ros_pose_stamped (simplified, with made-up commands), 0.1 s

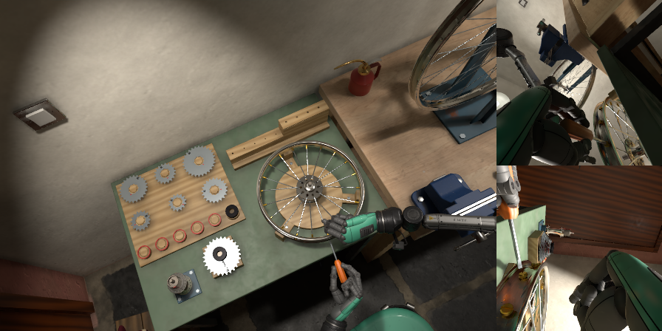R 553 -23 147, 83 36 -42, -25 92 31, 0, tips 21 44 80, 18 46 124, 6 44 75, -10 40 66, -23 39 60. L 434 9 53, 94 -30 19, 32 94 -9, 11, tips 14 -32 124, 23 -58 125, 6 -58 125, -10 -43 56, -22 -41 51. Base. Camera 387 207 1181, 39 -13 -91, -54 -83 -11
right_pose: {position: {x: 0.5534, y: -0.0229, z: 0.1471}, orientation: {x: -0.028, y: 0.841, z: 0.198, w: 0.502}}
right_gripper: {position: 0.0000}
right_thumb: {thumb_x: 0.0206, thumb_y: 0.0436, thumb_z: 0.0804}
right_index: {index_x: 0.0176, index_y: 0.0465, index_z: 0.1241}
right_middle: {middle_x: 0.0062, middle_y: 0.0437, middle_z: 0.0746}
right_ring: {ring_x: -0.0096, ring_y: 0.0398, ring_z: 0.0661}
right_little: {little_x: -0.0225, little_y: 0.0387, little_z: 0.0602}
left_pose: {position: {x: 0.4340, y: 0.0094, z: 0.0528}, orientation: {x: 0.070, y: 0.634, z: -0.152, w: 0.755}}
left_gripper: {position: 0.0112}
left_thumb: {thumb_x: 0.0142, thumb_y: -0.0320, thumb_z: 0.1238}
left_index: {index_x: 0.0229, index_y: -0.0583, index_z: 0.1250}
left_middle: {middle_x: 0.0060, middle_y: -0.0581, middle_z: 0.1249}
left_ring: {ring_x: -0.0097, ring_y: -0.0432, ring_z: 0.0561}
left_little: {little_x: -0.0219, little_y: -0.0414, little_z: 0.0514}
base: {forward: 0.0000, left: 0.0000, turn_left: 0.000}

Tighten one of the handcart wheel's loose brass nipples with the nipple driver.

right_pose: {position: {x: 0.5538, y: -0.0231, z: 0.1473}, orientation: {x: -0.028, y: 0.841, z: 0.199, w: 0.502}}
right_thumb: {thumb_x: 0.0206, thumb_y: 0.0437, thumb_z: 0.0799}
right_index: {index_x: 0.0173, index_y: 0.0472, index_z: 0.1246}
right_middle: {middle_x: 0.0062, middle_y: 0.0437, middle_z: 0.0745}
right_ring: {ring_x: -0.0097, ring_y: 0.0400, ring_z: 0.0667}
right_little: {little_x: -0.0225, little_y: 0.0387, little_z: 0.0601}
left_pose: {position: {x: 0.4340, y: 0.0093, z: 0.0539}, orientation: {x: -0.067, y: 0.624, z: -0.320, w: 0.710}}
left_gripper: {position: 0.0000}
left_thumb: {thumb_x: 0.0153, thumb_y: -0.0521, thumb_z: 0.1168}
left_index: {index_x: 0.0212, index_y: -0.0467, index_z: 0.1207}
left_middle: {middle_x: 0.0055, middle_y: -0.0481, middle_z: 0.1199}
left_ring: {ring_x: -0.0098, ring_y: -0.0434, ring_z: 0.0560}
left_little: {little_x: -0.0216, little_y: -0.0414, little_z: 0.0514}
base: {forward: -0.0001, left: 0.0000, turn_left: 0.000}
